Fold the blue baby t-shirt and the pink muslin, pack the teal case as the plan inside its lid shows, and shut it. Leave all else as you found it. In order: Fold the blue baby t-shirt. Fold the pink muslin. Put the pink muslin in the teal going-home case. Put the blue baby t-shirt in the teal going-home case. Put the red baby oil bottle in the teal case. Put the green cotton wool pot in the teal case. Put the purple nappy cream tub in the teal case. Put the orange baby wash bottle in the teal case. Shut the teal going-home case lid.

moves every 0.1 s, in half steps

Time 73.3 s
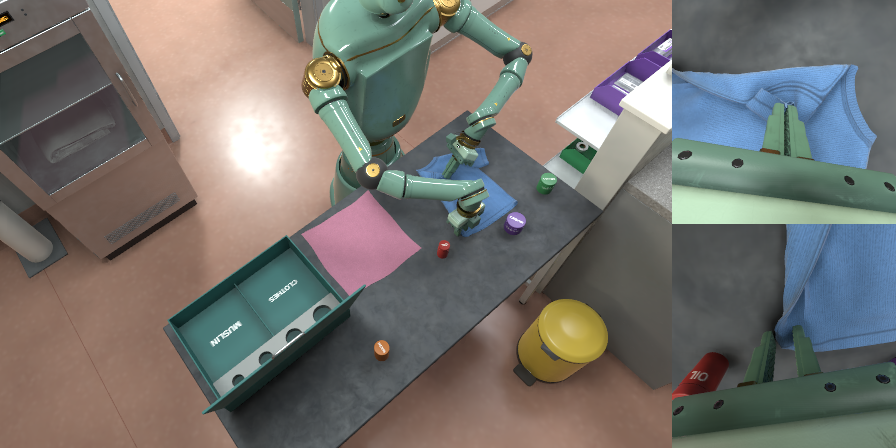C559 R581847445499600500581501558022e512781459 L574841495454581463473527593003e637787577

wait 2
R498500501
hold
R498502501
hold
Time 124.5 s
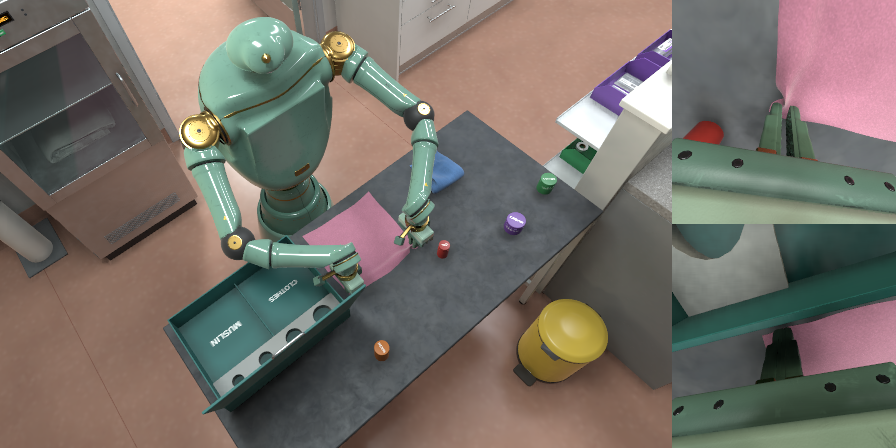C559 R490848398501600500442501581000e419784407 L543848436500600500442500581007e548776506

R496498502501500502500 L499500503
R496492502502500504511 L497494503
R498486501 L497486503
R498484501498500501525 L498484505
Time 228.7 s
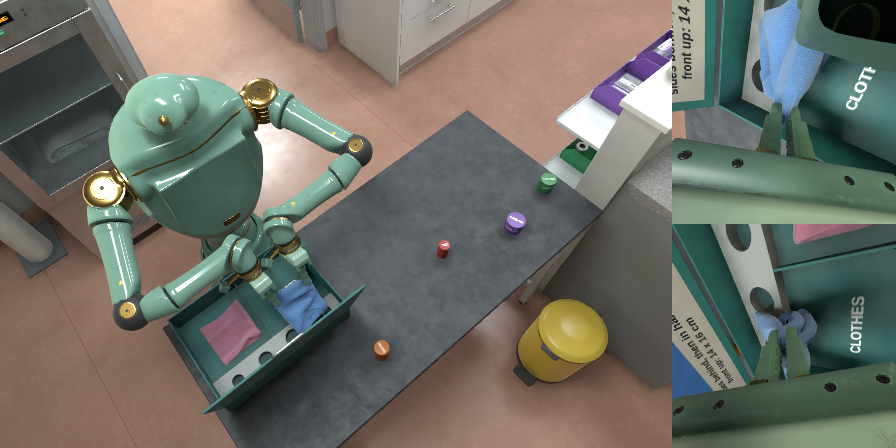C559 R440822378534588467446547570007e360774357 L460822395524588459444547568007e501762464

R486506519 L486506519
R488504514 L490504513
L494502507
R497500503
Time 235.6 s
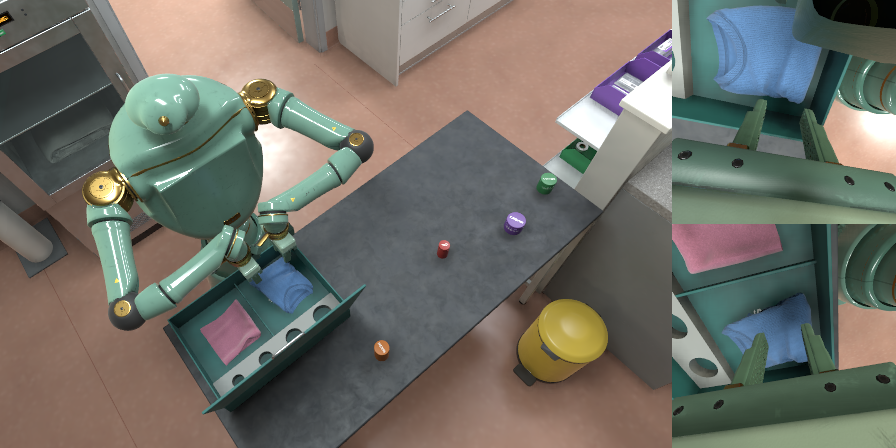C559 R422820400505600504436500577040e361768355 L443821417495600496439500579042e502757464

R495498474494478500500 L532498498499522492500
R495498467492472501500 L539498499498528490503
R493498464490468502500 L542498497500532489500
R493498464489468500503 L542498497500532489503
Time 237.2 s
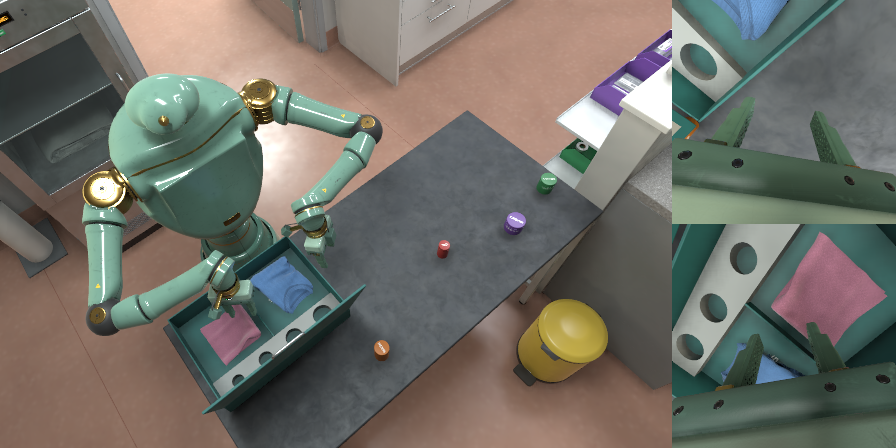C559 R417819369509598482400508495052e345771353 L478819414515598487527508596065e509760481

R495496463490468502500 L542498496497532488500
R495498463489468500500 L542498496500532489503
R495498463489468500500 L542496496500532489500
R495498463490468502503 L542496496498532490503
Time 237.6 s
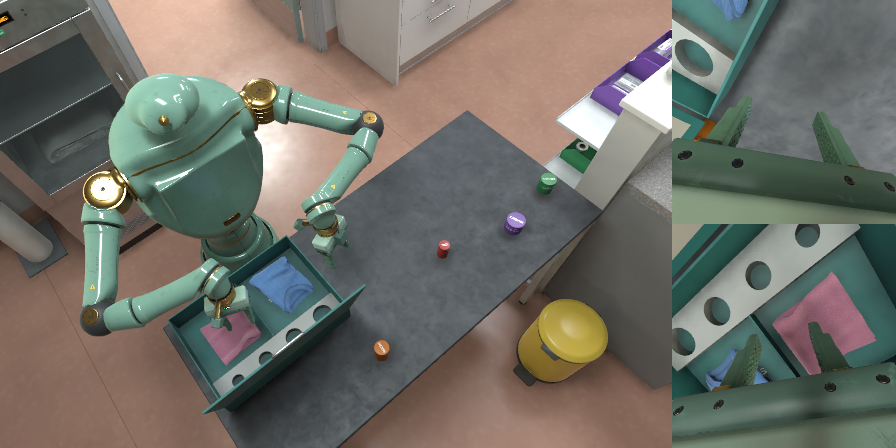C559 R417819362513597478404507474056e340773354 L485819413518597483546506588071e510762486

R495498463490468502500 L542498497498532490500
R496496465489468500500 L542498496498530490503
R494496466489468500500 L542496496498532490500
R494496466489470500500 L540496496498532490500
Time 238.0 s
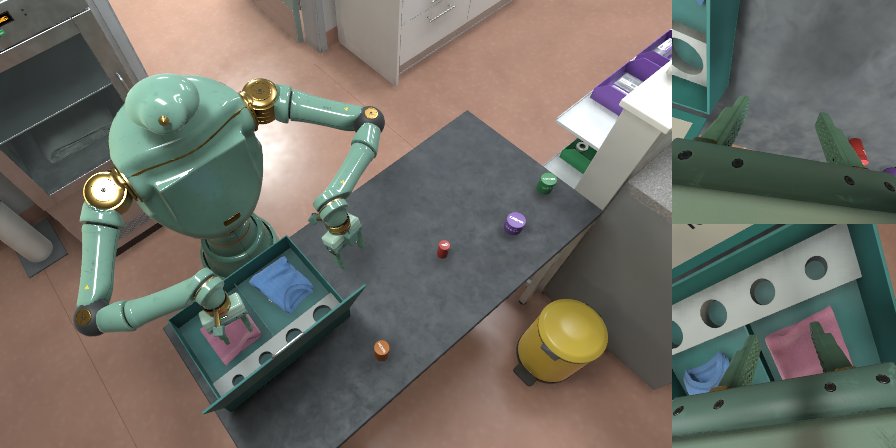C559 R416818354518595475414503449059e335774354 L496819411521595477568503573077e511763491

R497498471492476501500 L532498498499526492500
R498498479494482500503 L523498499500518494500
R498498490496490500500 L513498499
L504498498499502498503
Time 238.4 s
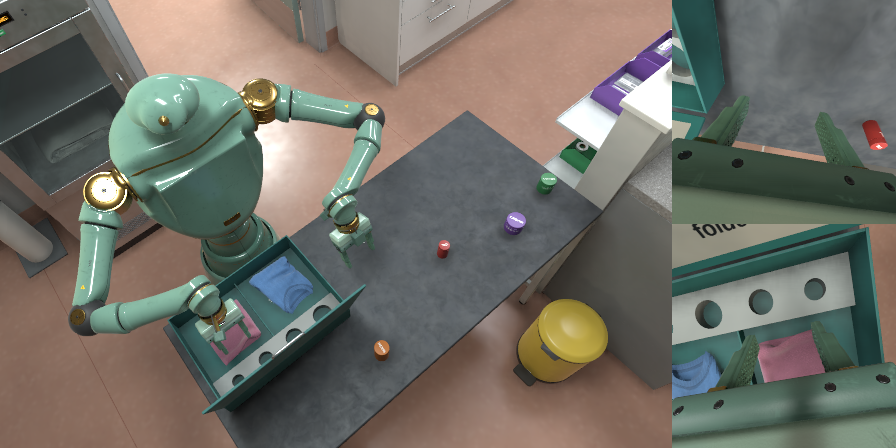C559 R415818349521594473422500438062e332775355 L501818411521594474578500563077e511764494

R500500500500500500500
R500500500
hold
hold
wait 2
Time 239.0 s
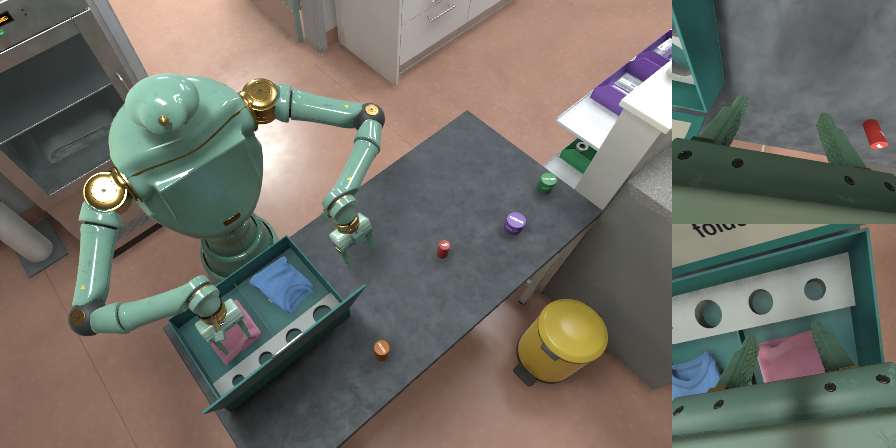C559 R415818349521594473422500438062e332775355 L501818411522594473578500563080e511764494

B500503500
B501508500
B501514500
B501519500
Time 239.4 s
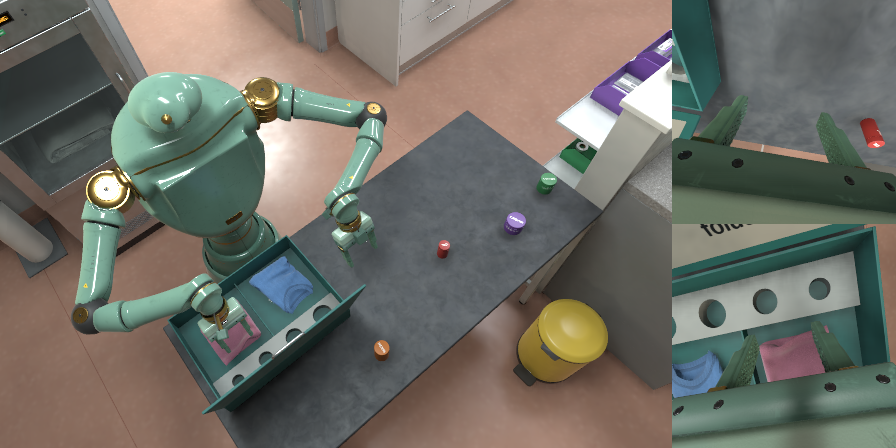C559 R417818350521594473422500438062e335775356 L503818412522594473578500563080e513764496

B502525500
B502531500
L501500502 B502537500
B503541500
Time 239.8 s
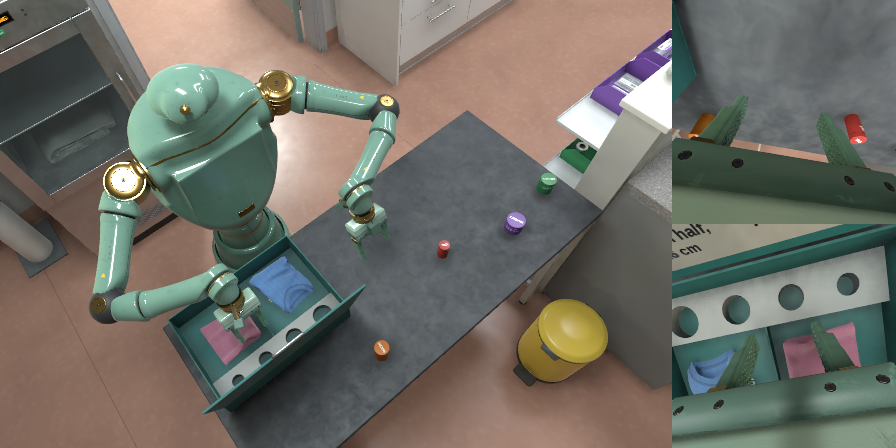C559 R428818358521594473422500438062e345775364 L514818420522594473578500563080e524764503

B503546501
B504551501
B504553500
B504558500
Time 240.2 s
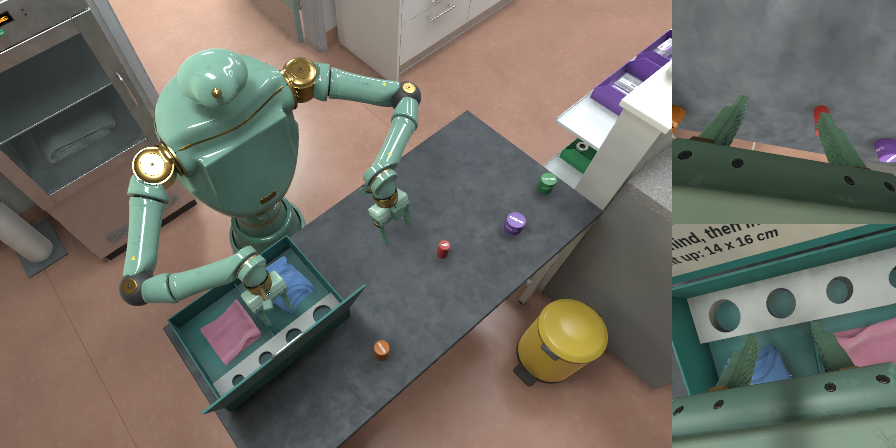C559 R445818369521594473422500438062e363775375 L531818432522594473578500563080e541764515

B504561500
B504563500
B504566501
R501498502 B505567501
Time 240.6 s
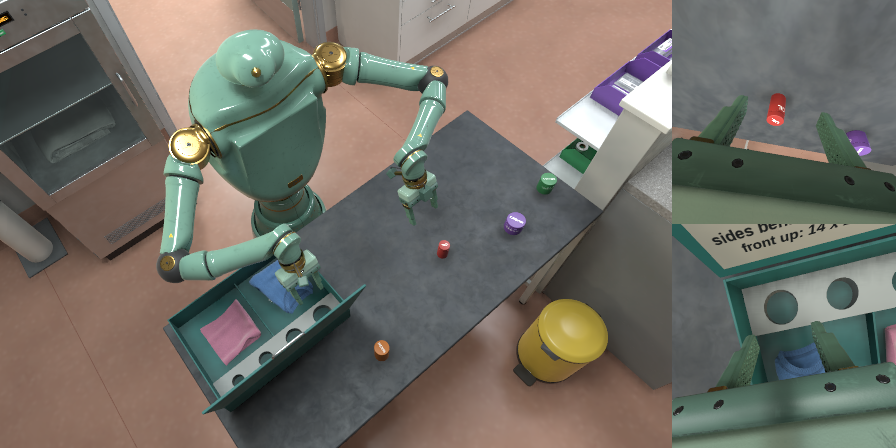C559 R467818384521594473422500438062e384775390 L553819447522594473578500563080e562764530

B505569500
B505569500
B505569501
B505568501
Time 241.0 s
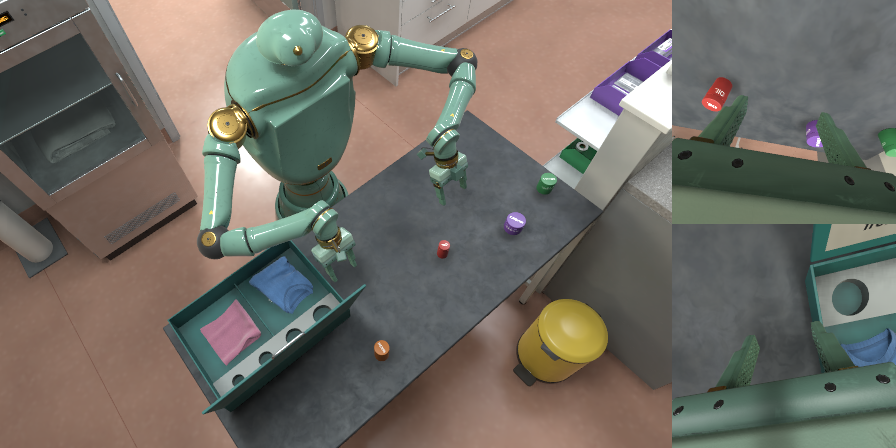C559 R491818401521594473422500438062e409775407 L577818463522594473578500563080e587764547

B504566500
B504566500
B504563500
B504559501
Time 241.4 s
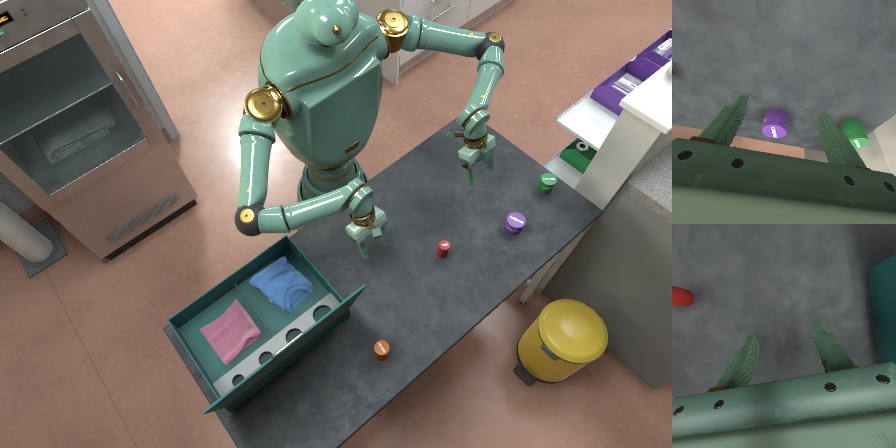C559 R514818417521594473422500437062e431775422 L600818480522594473578500563080e609764563

B504557501
B504554500
B504551500
B503545501
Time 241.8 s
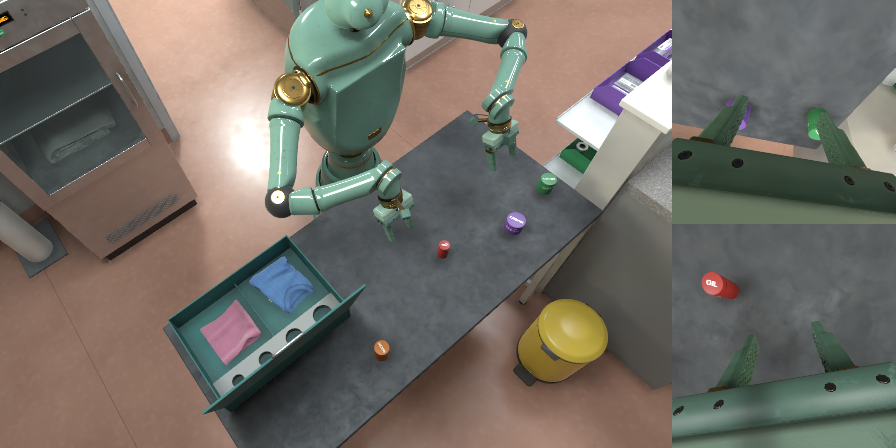C559 R531818429521594473422500437062e450775435 L617818491522594473578500563080e628764576

B503541500
B502536500
B502531500
B502525500
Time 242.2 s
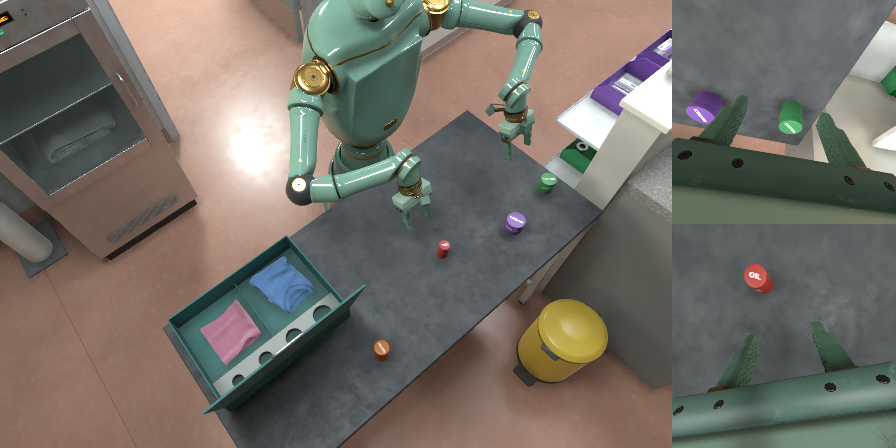C559 R546818439521594473422500437062e463775444 L632819502522594473577500563080e641764585

B501519500
B501514500
B501508500
hold
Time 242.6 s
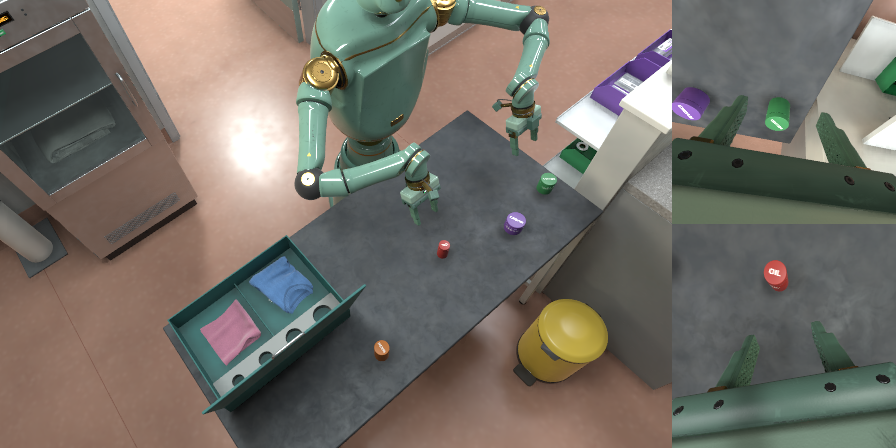C559 R551818443521594473422500437062e469775448 L637818505522594473577500563080e646764589

hold
hold
hold
hold
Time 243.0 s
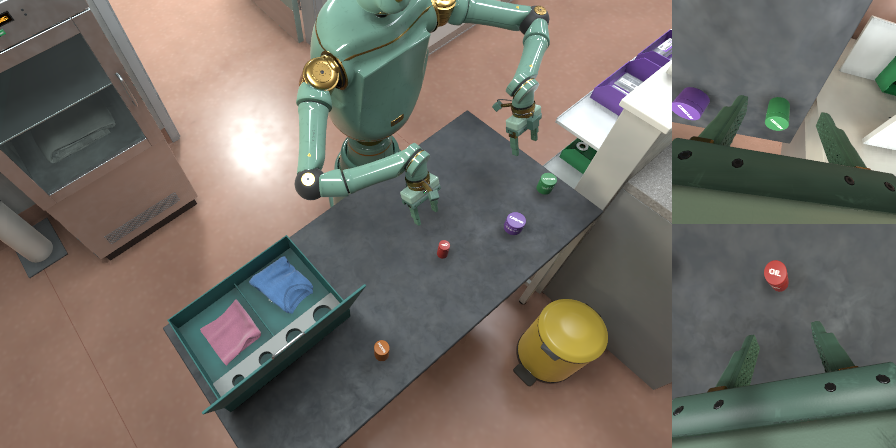C559 R551818443521594473422500437062e469775448 L637818505522594474577500563080e646764589

R507504491 L511504489
R514512481 L522510475
R524520468 L536520461
R531524461 L546524450500502500500
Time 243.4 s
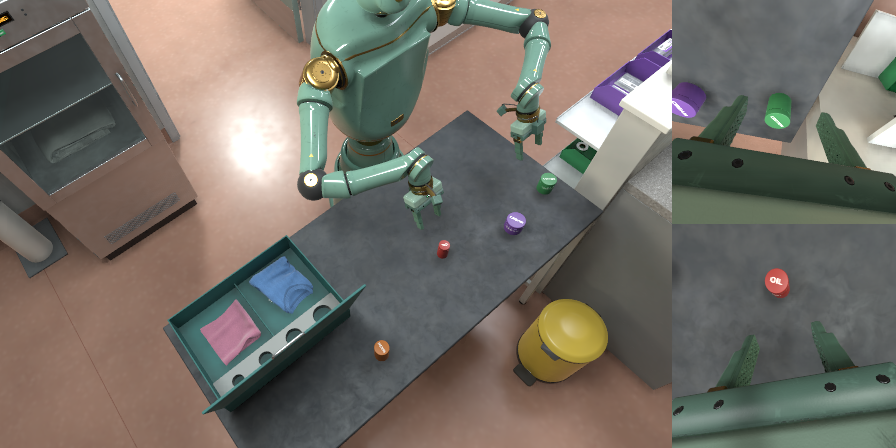C559 R554821439521594473422500437062e471776448 L641821501522594474577500563080e645765585

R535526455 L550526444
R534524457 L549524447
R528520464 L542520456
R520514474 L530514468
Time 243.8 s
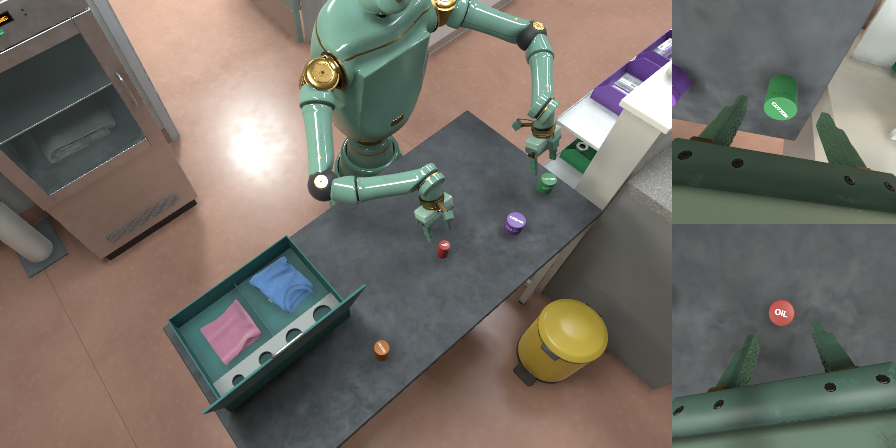C559 R561826430521594474422500437062e478779449 L651826490521594474578500563080e643768576

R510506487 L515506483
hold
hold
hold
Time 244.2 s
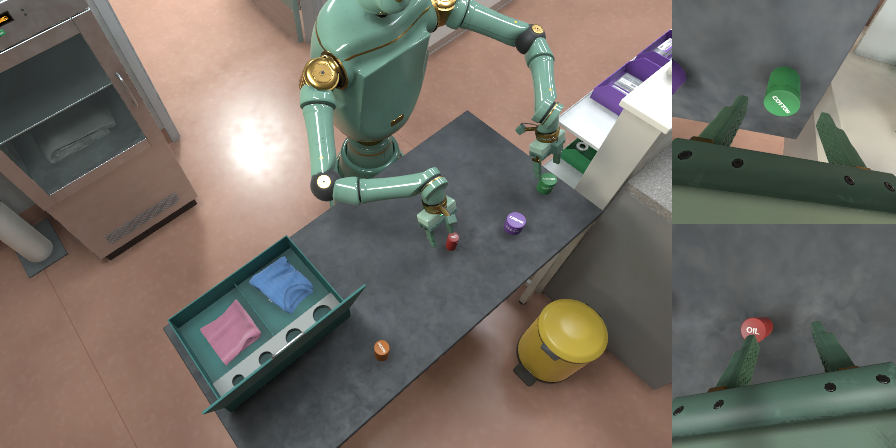C559 R562827428521594473422500437062e479779449 L653827487521594473578500563080e642769574

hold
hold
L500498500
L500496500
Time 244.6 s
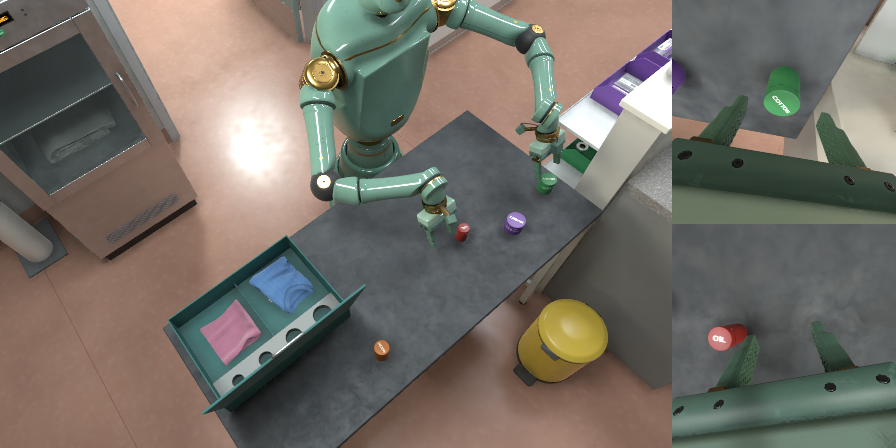C559 R562827428521594473422500437062e479779449 L653827487522594473578500563080e642769574

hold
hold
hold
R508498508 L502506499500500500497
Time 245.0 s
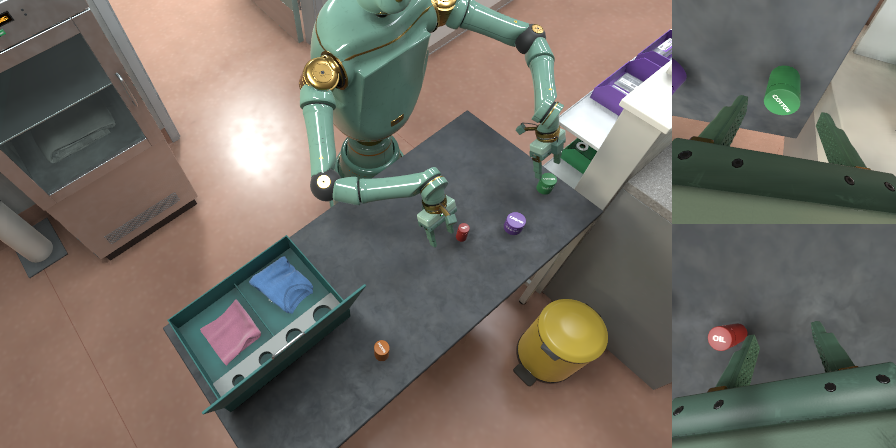C559 R562827428521594473422500437062e479779449 L653827487522594473578500563079e642769574

R518498516 L503512497
R530500524 L507520495
R537502530 L508526492500500500495
R540502533 L507530491
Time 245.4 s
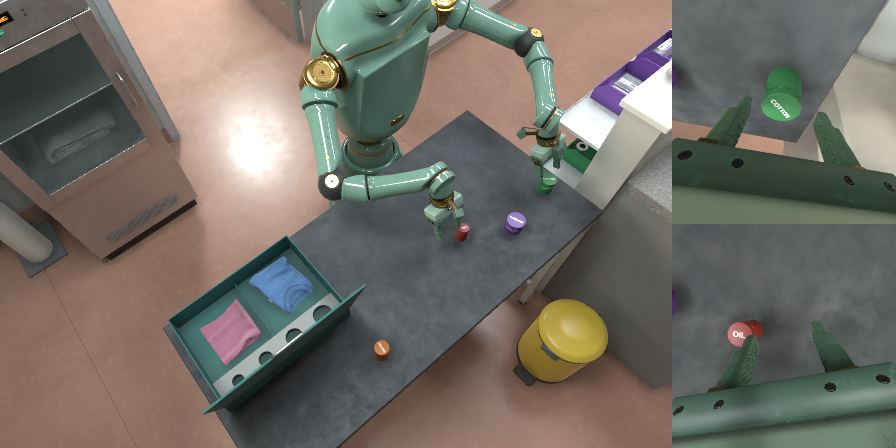C559 R569827434521594473422500437062e484780450 L655832486521594473578500563072e641771572

R540502533 L505530491500500500497
R540502533 L507528491
R540500533 L507528491
R531500528 L506524493
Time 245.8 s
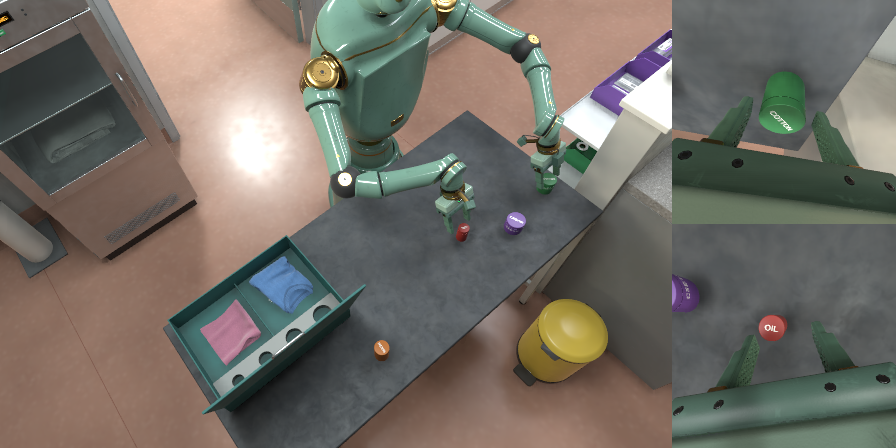C559 R577828440521594473422500437062e493781452 L656837484521594474578500563069e639774569

R521500519 L505516496
R511500511
L500502500
L498500501
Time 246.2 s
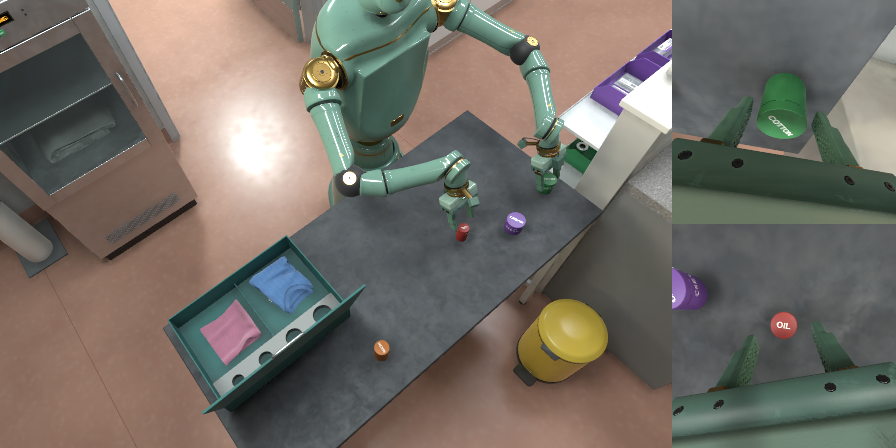C559 R580828442521594473422500437062e496781453 L657840483521594473578500563069e638775568

hold
R500500500500500500496 L498498501500500500497
R501506497
R503514497500500500495 L500498500500500500495
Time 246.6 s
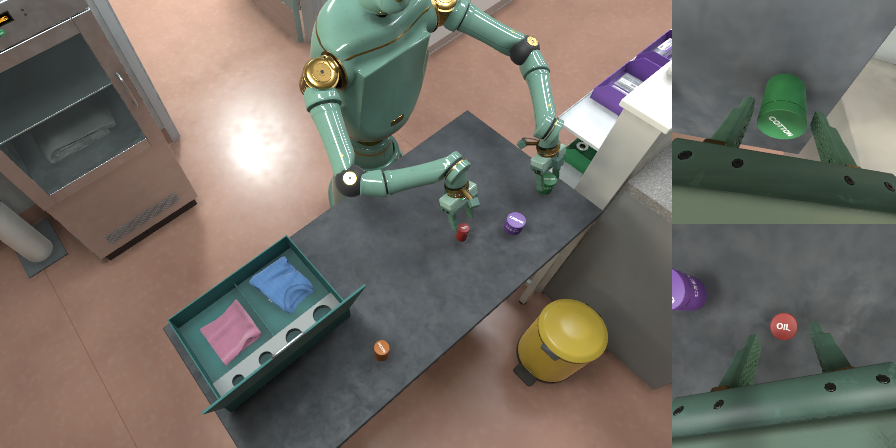C559 R580829442521594473422500437052e496781453 L657840483521594473578500563062e638775568

R504524494
R505530491500500500494 L500500500500500500496
R507534491
R507534491
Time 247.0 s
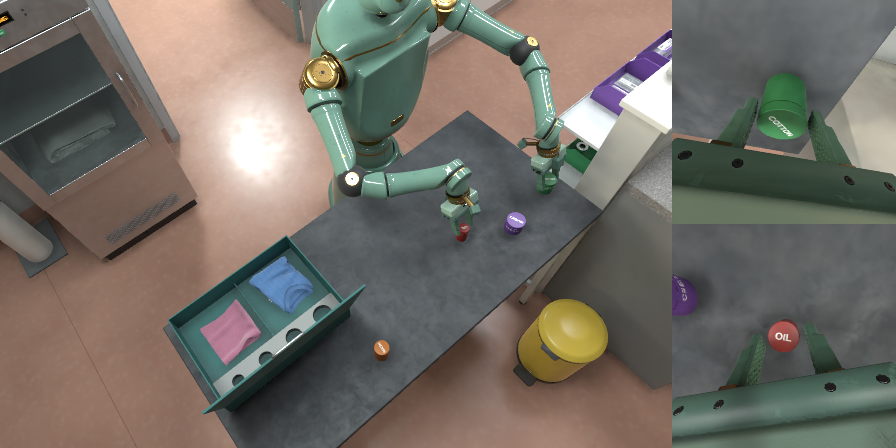C559 R581836440521594473422500437047e497784455 L657840483521594474578500563058e638775568

R506528493 L498498501
R505518496
R501510497
R499502498500500500497
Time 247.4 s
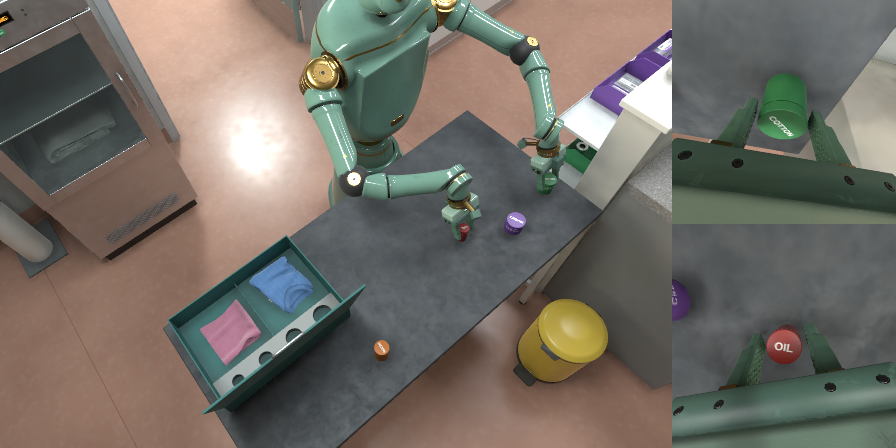C559 R582840439521594473422500437047e499785456 L657840483521594474578500563058e638775568

hold
R500498500499500498492 L501498502500500500492
hold
R498500501500500500500
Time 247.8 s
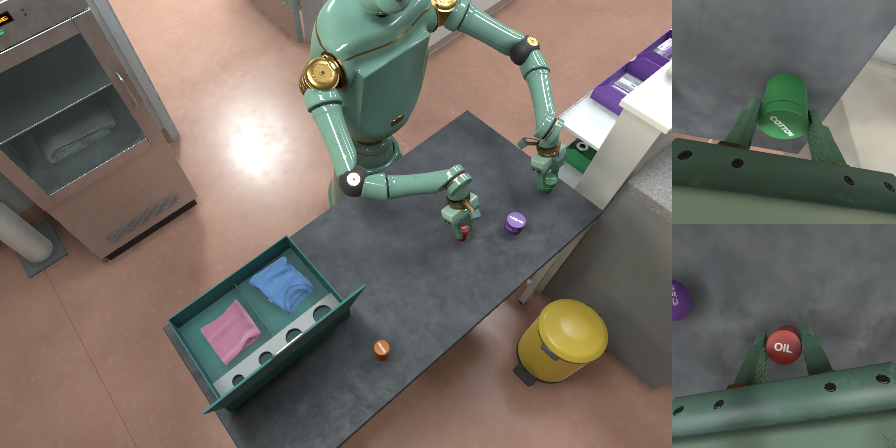C559 R582840439522594473422500437035e498785456 L657840483521594474578500563050e638775568

R498498501
L498500501
hold
R500500500500500500493 L498500501500500500493
hold
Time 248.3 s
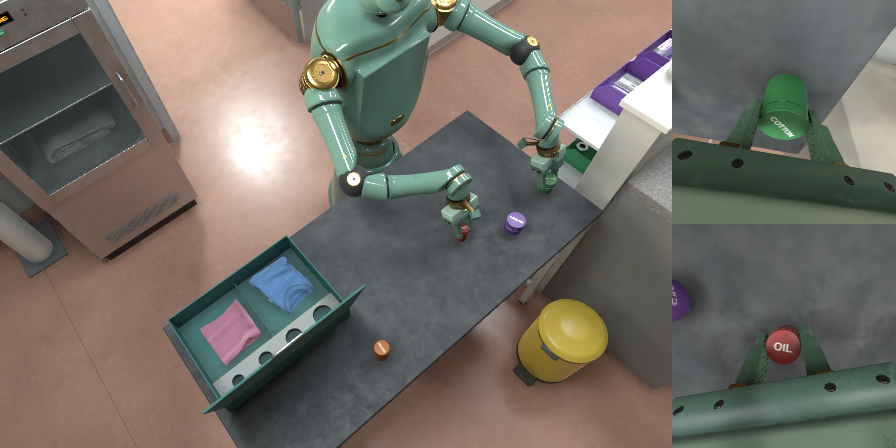C559 R582840439521594473422500437033e498785456 L657840483521594474578500563049e638775568

hold
hold
R499500503500500500490 L500498500500500500490
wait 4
R500500500
hold
hold
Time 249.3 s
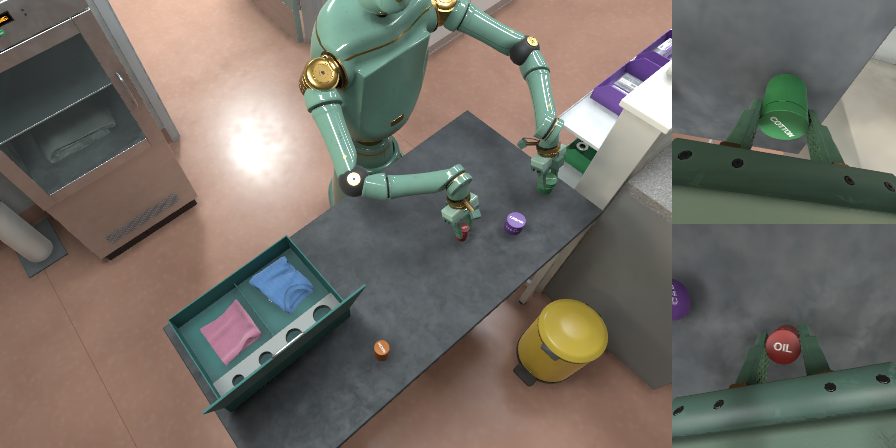C559 R582840439521594473422500437033e498785456 L657840483521594474578500563048e638775568

R498490501 L496484502
R499478503 L494466502
R497464503 L484448504
R495456509 L472444505
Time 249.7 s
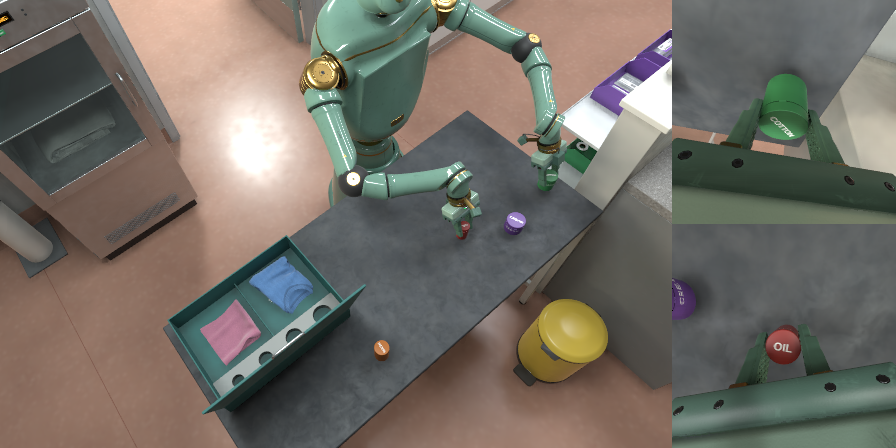C559 R582836439521594473422500437033e498784455 L655834483521594473578500563048e639772570

R492454512 L454452509
R491458519 L438462508
R487466525 L428472509
R485468530 L426474509
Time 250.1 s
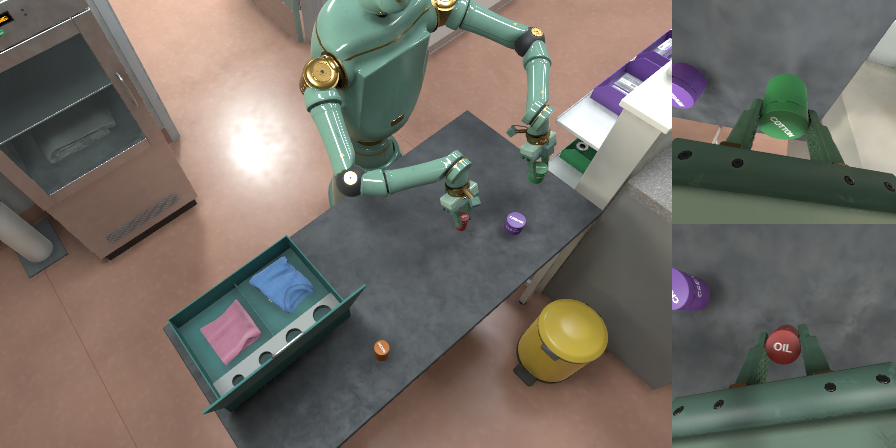C559 R580828442522594473422500437033e496781453 L646826485522594473578500563048e641769571

R482472536 L424476510
R483472537 L424478510
R481472538 L423476508e498482486
R481472536 L423474508e499476481
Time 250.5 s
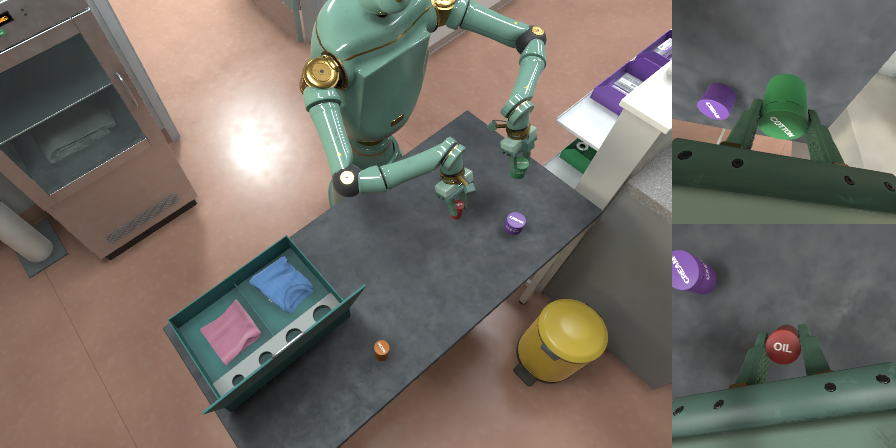C559 R576821450522594473422500437033e494778451 L628821487522594473578500563048e641766569

R481472536 L421476509e495482478
R482474536 L426478509500500500500e493486477
R486478530 L438480508
R490484524 L455486506
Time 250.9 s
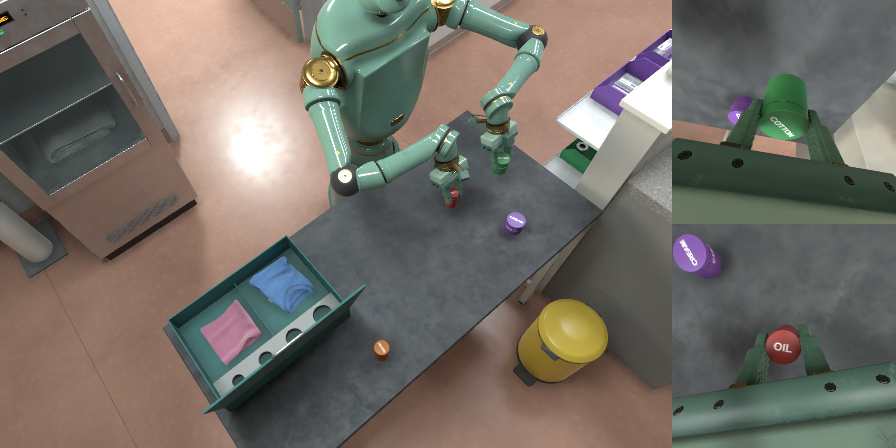C559 R573816457522594473422500437033e493775450 L613816489522594473578500563048e639763565

R495492513 L476494504
hold
L500498500
hold
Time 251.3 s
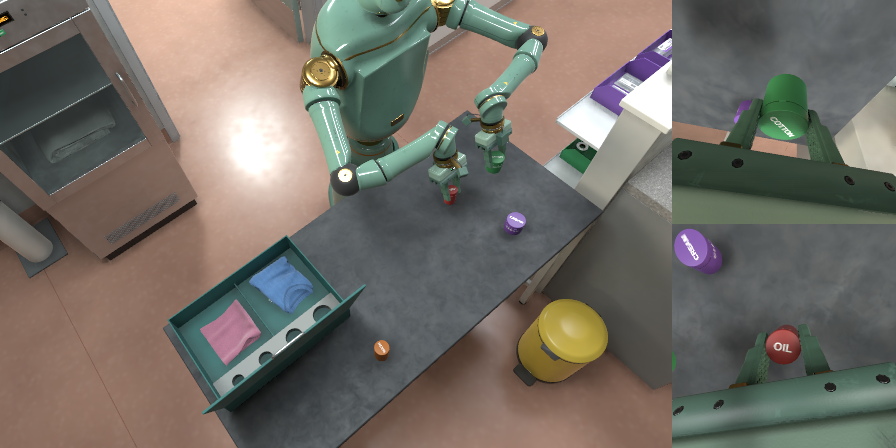C559 R572815459521594473422500437033e493774450 L610815489522594473578500563048e639762563

hold
B500498500
B500494500
B500490500
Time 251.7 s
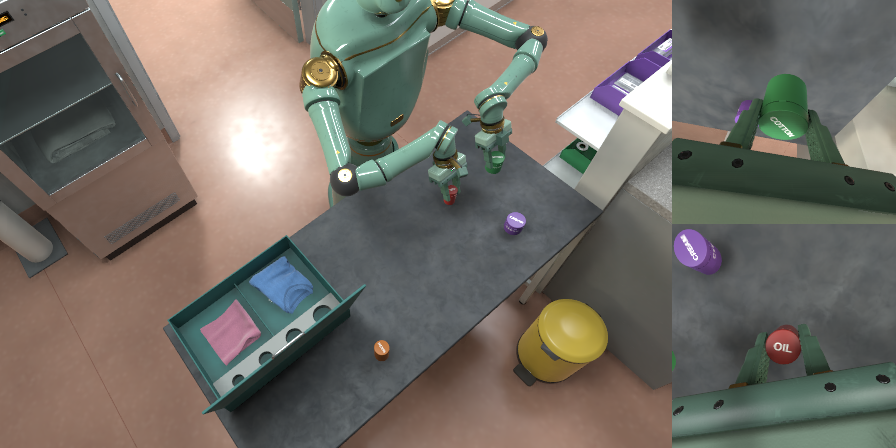C559 R572815458521594473422500437033e493774449 L610815488521594473578500563048e638762563

B499485500
B499481500
B499476500
B499472500
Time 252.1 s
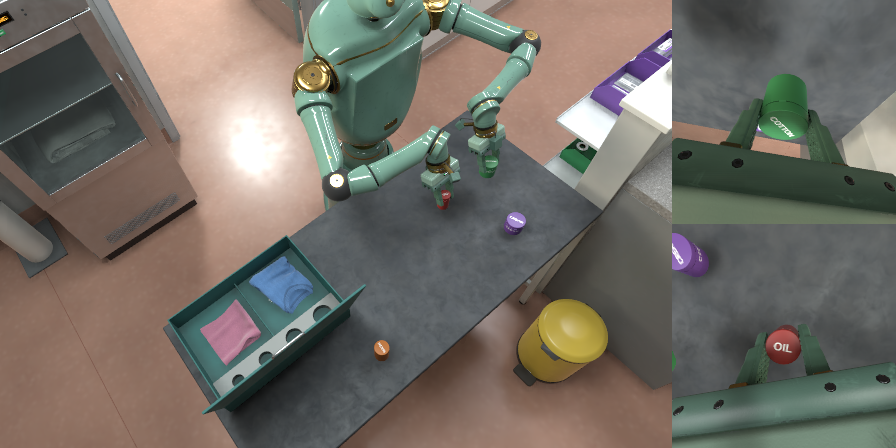C559 R565815454521594473422500437033e486774444 L603815484521594473578500563048e632762558

B498468500
B498464500
B498460500
B498456500
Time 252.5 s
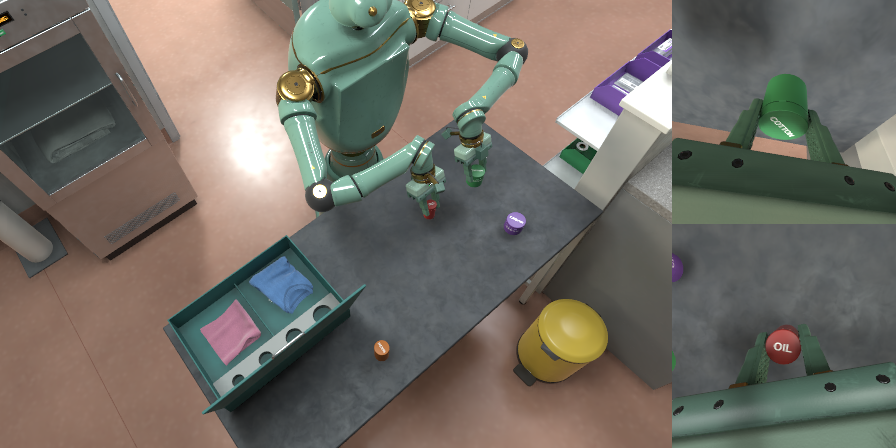C559 R555815446521594473422500437033e474774436 L593815476521594473578500563048e620762549

B498453500
B498450500
B498448500
B498445500
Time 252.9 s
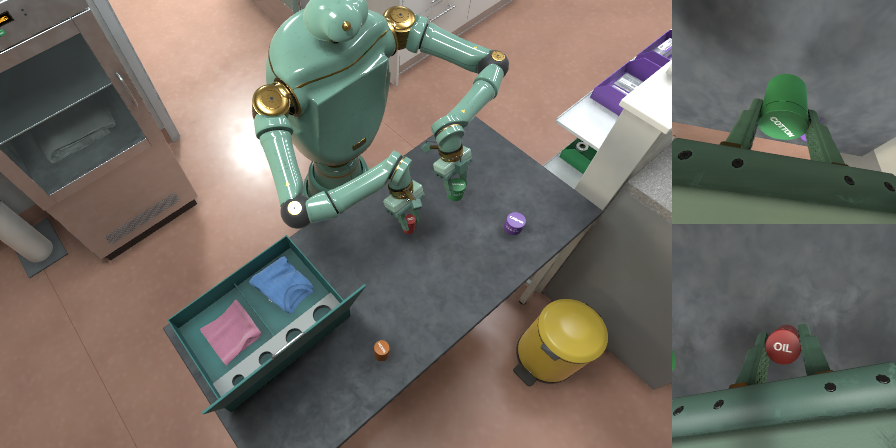C559 R539815434521594473422500437033e458774424 L577815464522594473578500563048e603762537

B498442500
B497440500
B497438500
B497437500
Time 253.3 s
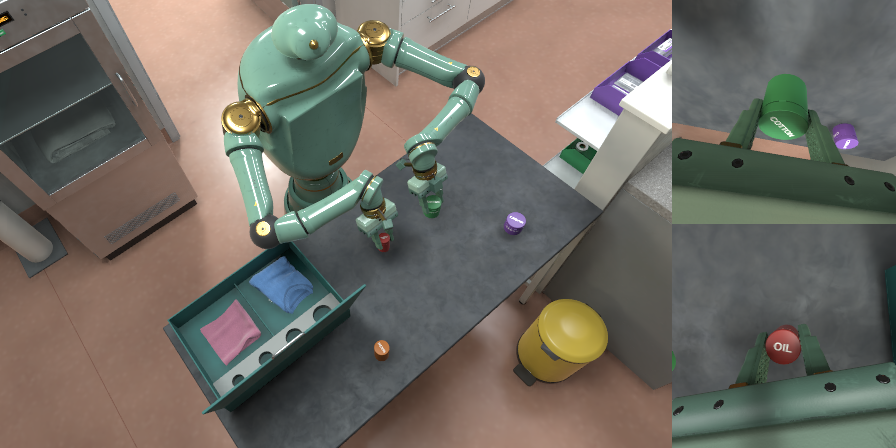C559 R516815418521594473422500437033e437774409 L554815448521594473578500563048e583762522

B498435500
B497434500
B497434500
B497433500
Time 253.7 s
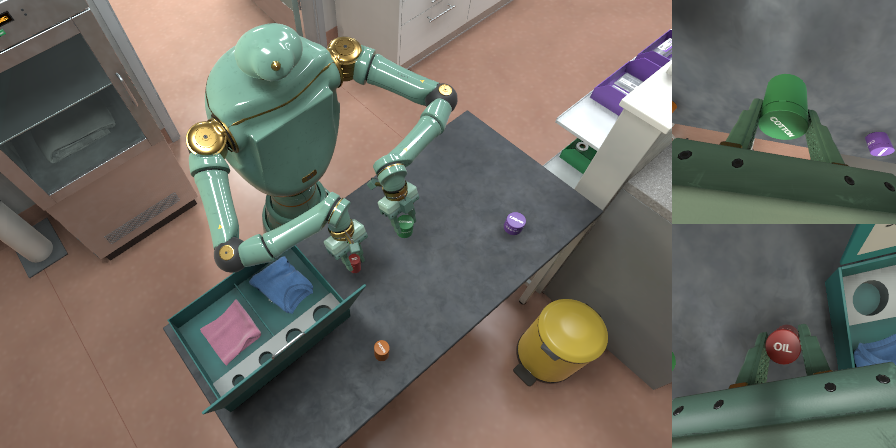C559 R494815401521594473422500437033e415774392 L532815431521594474578500563048e561762506

B497433500
B497435500
B497434500
B498435500
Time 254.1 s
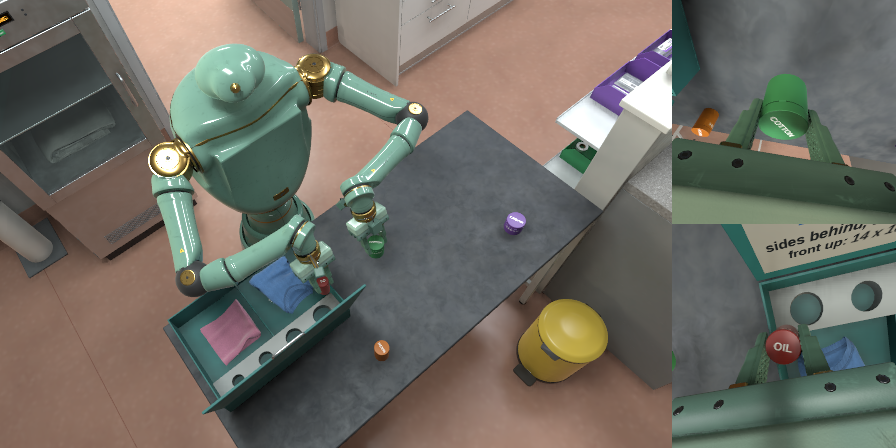C559 R475815387521594473422500437033e393774376 L513815417521594473578500563048e538762490

B498436500
B497438500
B497441500
B497442500
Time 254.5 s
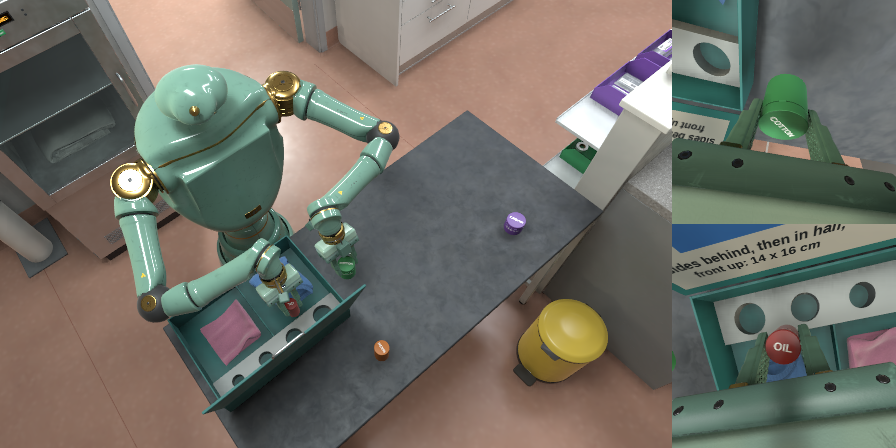C559 R451815369521594473422500437033e372774360 L489815400521594473578500563048e517762474

B498445500
B498447500
B498451500
R501498502 B498453500
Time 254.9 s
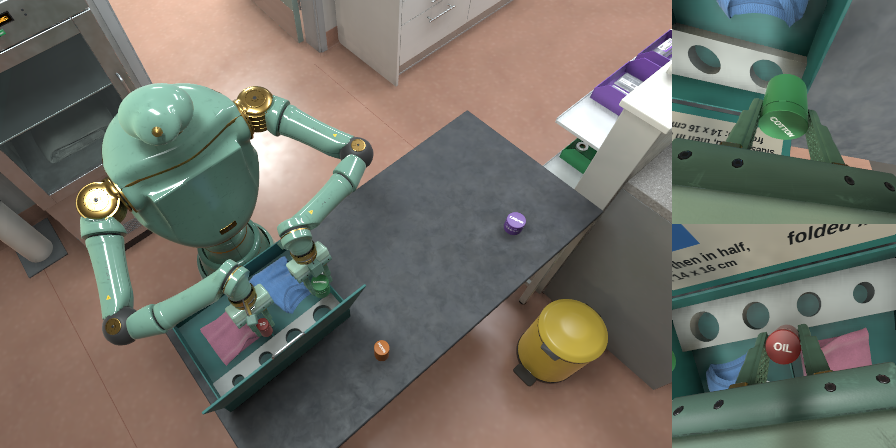C559 R432815356521594473422500437033e354774347 L471815386522594474578500563048e499762461

B498456500
B498460500
B498464500
B499468500
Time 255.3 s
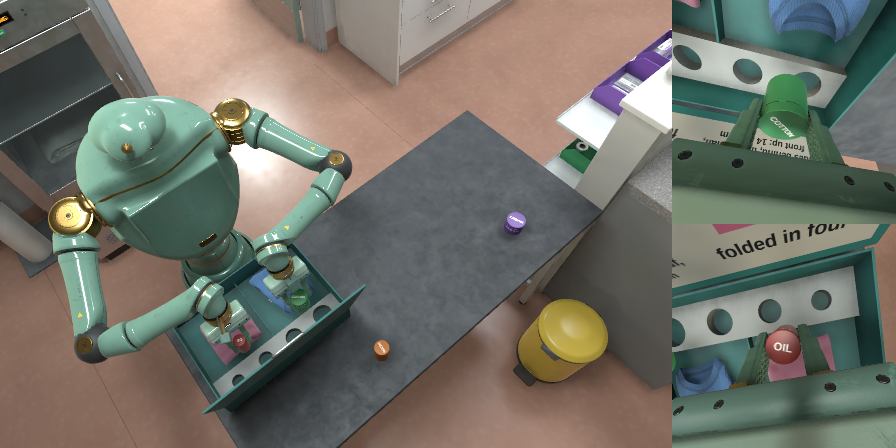C559 R418815346521594473422500437033e340774337 L457815376522594474578500563048e485762451

B499472500
B499476500
B499480500
B499485500
